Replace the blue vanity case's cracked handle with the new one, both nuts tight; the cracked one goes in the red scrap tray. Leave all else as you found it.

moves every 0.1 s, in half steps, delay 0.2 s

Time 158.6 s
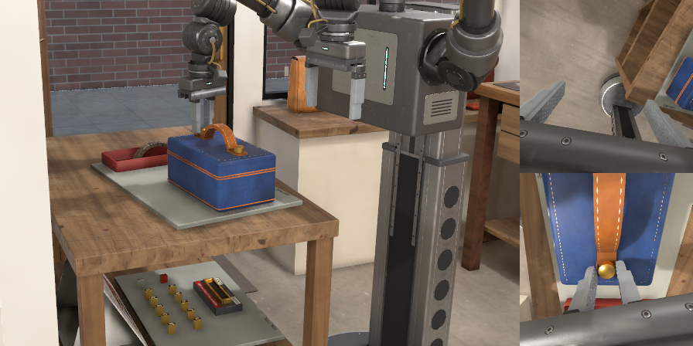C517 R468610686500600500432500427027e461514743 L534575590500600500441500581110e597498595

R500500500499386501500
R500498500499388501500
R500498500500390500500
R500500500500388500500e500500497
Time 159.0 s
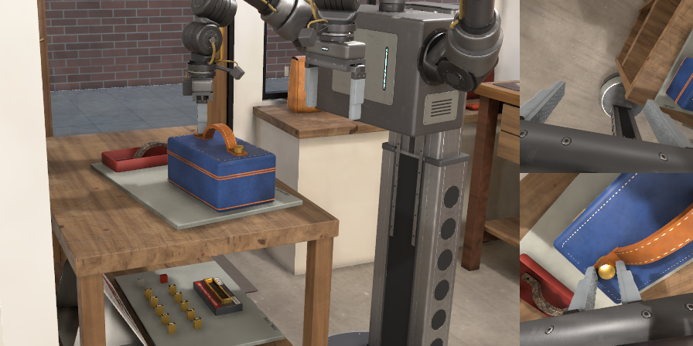C517 R468610686500600500520500402027e463511742 L534575590500600500441500581110e597498595

R500500500500388500500
R500500500500388500500
R500500500500386500500e499504501
R501500501500386500500
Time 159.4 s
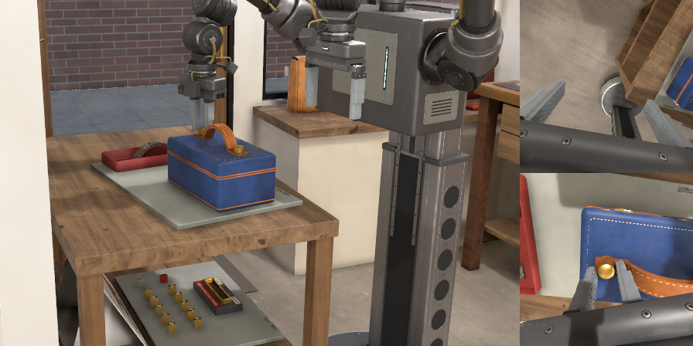C517 R468609686500600500585500448027e464510742 L534575590500600500441500581110e597498595

R501500501500386500500
R500500500500388500500e497502500
R500498500500388500500
R500500500500390500500
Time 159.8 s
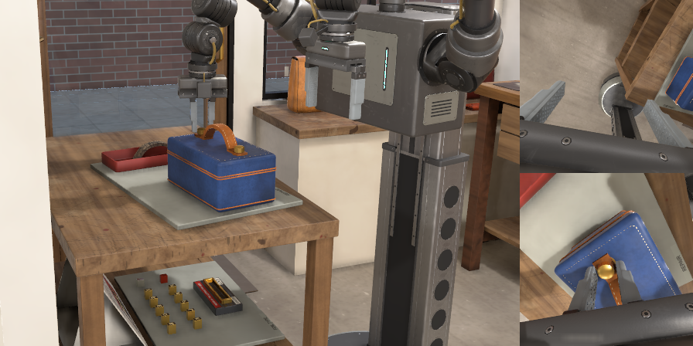C517 R468610686500600500598500519027e464510741 L534575590500600500441500581110e597498596

R500500500500404500500
R500500500500422500500e493508504
R500498500500454500500
R499500501
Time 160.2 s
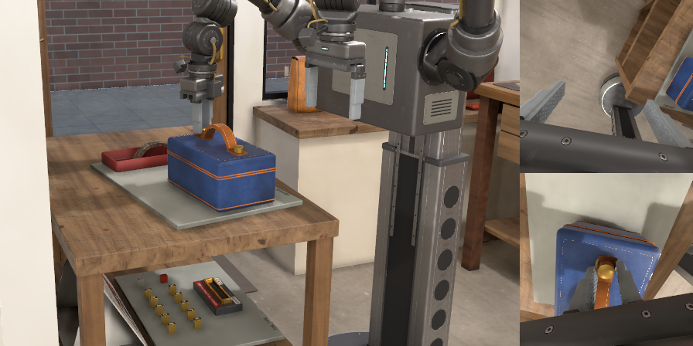C517 R468610686500600500554500584027e465509741 L534575590500600500441500581110e597498595

hold
hold
hold
hold
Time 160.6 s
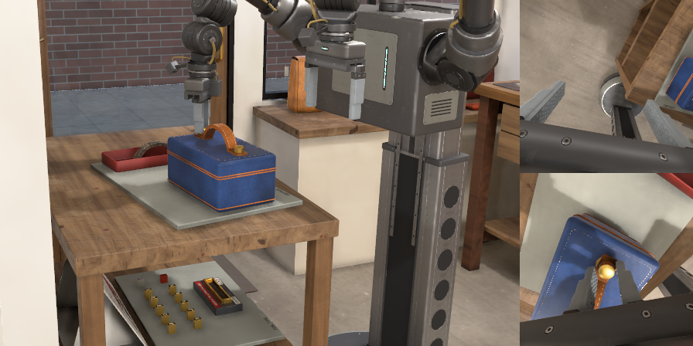C517 R468609686500600500528500596027e463511742 L534575590500600500441500581110e597498595

hold
R501502501
hold
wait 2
R500500500500506500487
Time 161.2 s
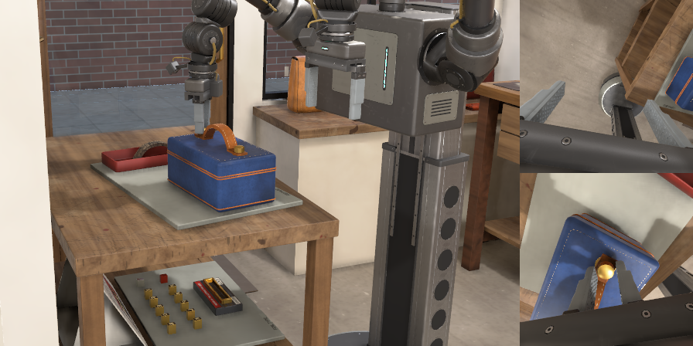C517 R468610686500600500528500596027e463511742 L534575590500600500441500581110e597498595

R500500500500514500500
R500500500500532500500
R501500501500554500500
R501500501500580500500
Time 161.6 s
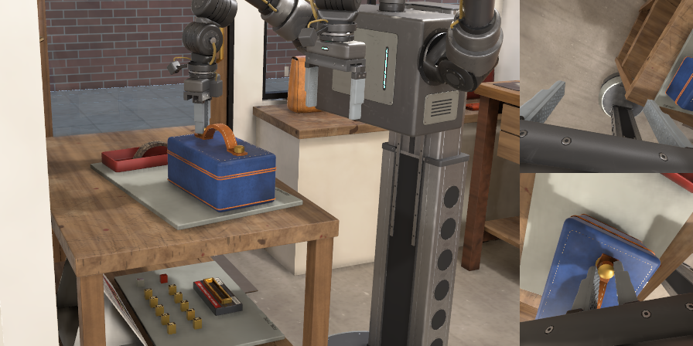C517 R468610686500600500533500594021e463511741 L534575590500600500441500581110e597498595

R501500501500602500491
R501500501500610500500
R501500501500612500500
R501500501500614500500e493510504
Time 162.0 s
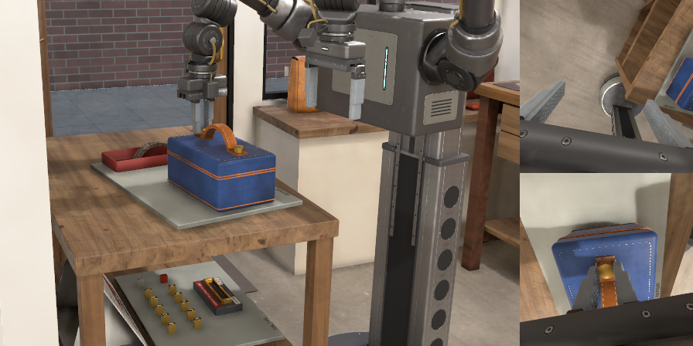C517 R468610686500600500578500563021e461514742 L534575590500600500441500581110e597498595

R501500501500614500500
R501500501500614500500
R501500501500612500500
R503500503500614500500e493512501
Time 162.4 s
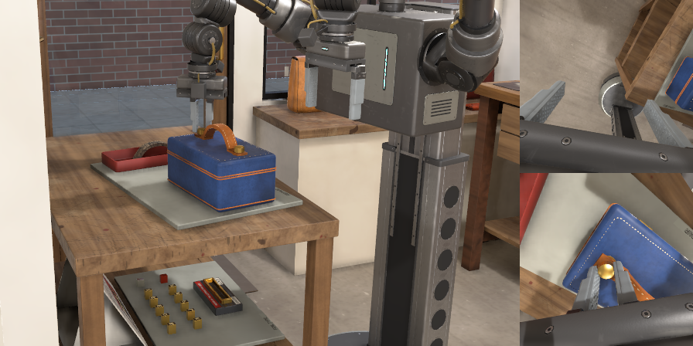C517 R468610686500600500597500474021e459517743 L534575590500600500441500581110e597498595

R503500503500612500500
R503500503500612500500
R501500501499612499500
R501500501499612499500e503494500
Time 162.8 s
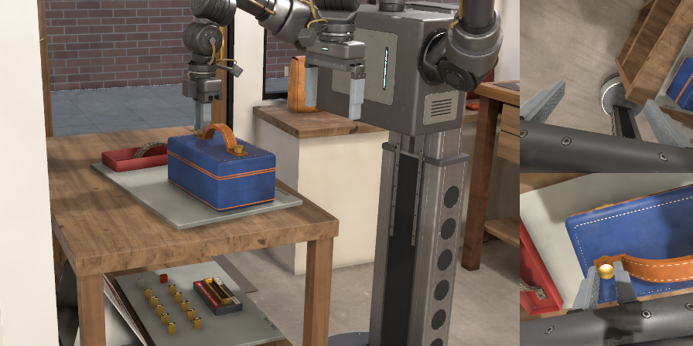C517 R468610686499600500545500411021e457520743 L534575590500600500441500581110e597498595

R501500501501614499500
R501500501501614499500e501500499
R501500501500614500500
R501500501500612500500e504494499
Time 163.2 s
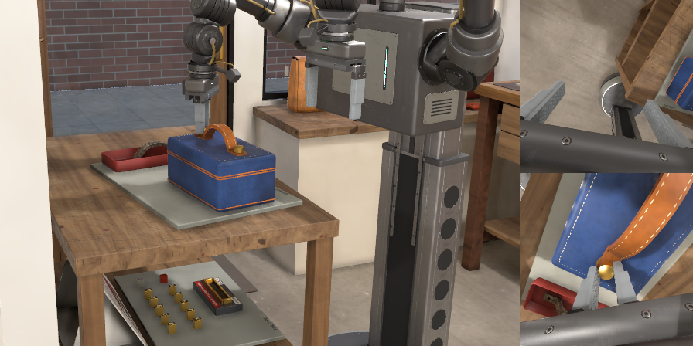C517 R468610686500600500464500407021e457521743 L534575590500600500441500581110e597498595

R501500501500612500500
R501500501500614500500e499502499
R501500501500614500500e499500501
R501500501499614499500e503492500
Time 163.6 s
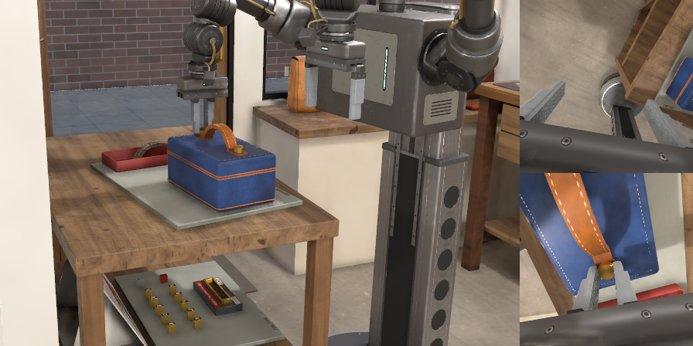C517 R468610686499600500407499464021e457521743 L534575590500600500441500581110e597498596

R501500501499610499500
R501500501500596500500e497506500
R501500501501578499500
R501500501501546499500
